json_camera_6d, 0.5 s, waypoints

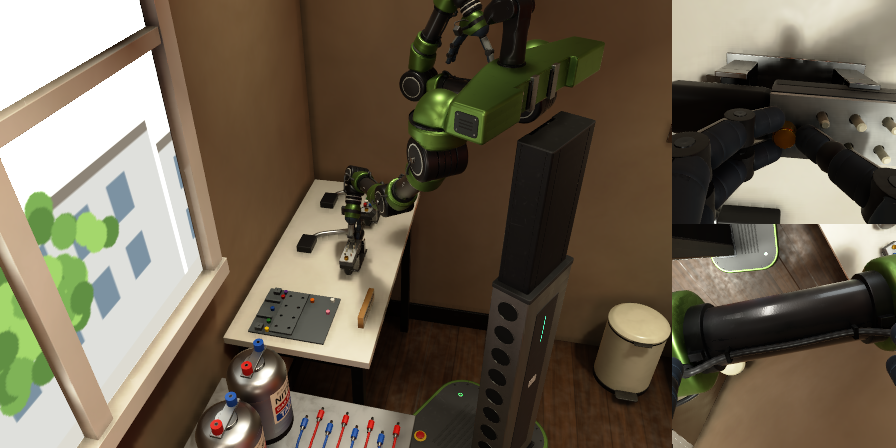R 405 -481 1747, 5 82 57, -71 -38 60, 126, tips 0 -75 146, 12 74 147, -12 74 147. L 68 48 2192, 5 80 60, -28 58 -76, 6, tips 0 15 146, 12 -8 147, -12 -8 147. Base. Camera 2261, -5 -82 -58
{"right": {"position": [0.405, -0.481, 1.747], "rotation": [-0.705, 0.438, -0.558, -0.707, -0.375, 0.599], "gripper": 0.126, "thumb": [0.000, -0.075, 0.146], "index": [0.012, 0.074, 0.147], "middle": [-0.012, 0.074, 0.147]}, "left": {"position": [0.068, 0.048, 2.192], "rotation": [0.959, 0.125, -0.256, -0.279, 0.585, -0.762], "gripper": 0.006, "thumb": [0.000, 0.015, 0.146], "index": [0.012, -0.008, 0.147], "middle": [-0.012, -0.008, 0.147]}, "base": [0.000, 0.000, 0.000]}

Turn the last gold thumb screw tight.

{"right": {"position": [0.405, -0.481, 1.747], "rotation": [-0.705, 0.438, -0.558, -0.707, -0.376, 0.599], "gripper": 0.126, "thumb": [0.000, -0.075, 0.146], "index": [0.012, 0.074, 0.147], "middle": [-0.012, 0.074, 0.147]}, "left": {"position": [0.068, 0.048, 2.192], "rotation": [0.454, 0.497, -0.739, -0.888, 0.324, -0.328], "gripper": 0.000, "thumb": [0.000, 0.005, 0.142], "index": [0.012, -0.003, 0.145], "middle": [-0.012, -0.002, 0.144]}, "base": [0.000, 0.000, 0.000]}
